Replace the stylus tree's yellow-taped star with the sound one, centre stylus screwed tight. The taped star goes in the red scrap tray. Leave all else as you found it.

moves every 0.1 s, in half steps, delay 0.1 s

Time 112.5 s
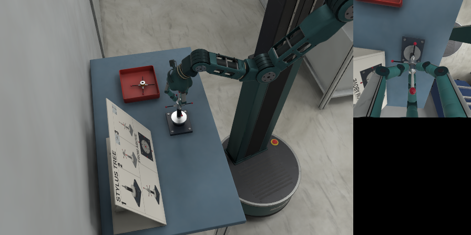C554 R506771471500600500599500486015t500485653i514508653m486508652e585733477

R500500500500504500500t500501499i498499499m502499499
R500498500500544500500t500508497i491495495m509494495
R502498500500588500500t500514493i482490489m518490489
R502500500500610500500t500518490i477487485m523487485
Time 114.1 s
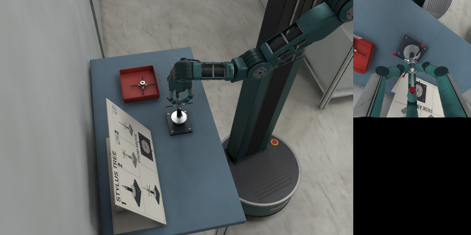C554 R506771470500600499538499408016t500484651i515508651m486508651e577724470

R502502502500386500500t500500501i500500501m501500501
R500502502500386500500m502499501
R500500502500394502500i497498501m503498501
R500500502500430502500t500504500i496498500m504498500
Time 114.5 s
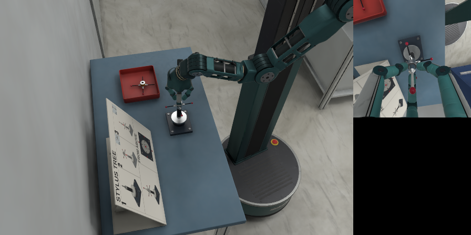C554 R506771470501600500594499465020t500482652i516509652m484509652e585732476

R500500502500468500500t500504500i496498500
R500500500498490500500t500502499i496498498m504497498
Rt500507496i490494494m511493493
Rt500512494i484491490m517490489
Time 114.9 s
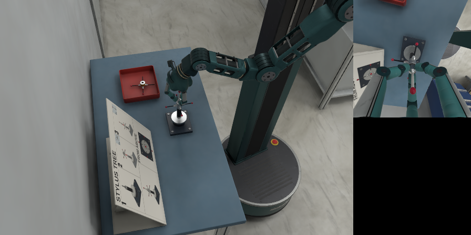C554 R506771470500600500599500489013t500485652i513508652m487508652e586733477

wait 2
Ri485491491m516490490
Rt500511494i484491490m517490490
R500496500m517490489
Ri483490490m518490489
Rt500512493i483490489
Rt500513493i481489488m519489488
Rt500514492i480489487m521488486
R500496500500524500500t500515492i479488486
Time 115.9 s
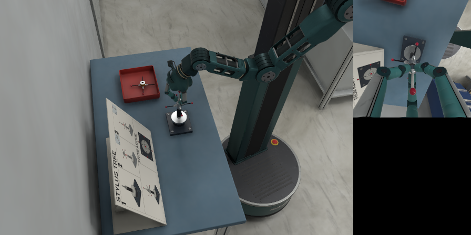C554 R506771470500600500599500488010t500487651i512507651m488507651e586733477

R502496500500568500500
R502496500500602500500
R502496500502614500500m522488485
R500496500502616500500
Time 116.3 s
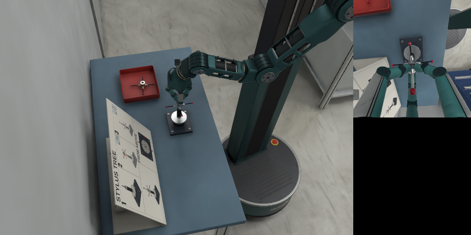C554 R506771471500600499580499440010t500487651i512507651m488507651e582729472

R500496500500616500500
R500496498500614500500
R500496498500614498500
R500496500502592498500t500508496i489494494m511494494
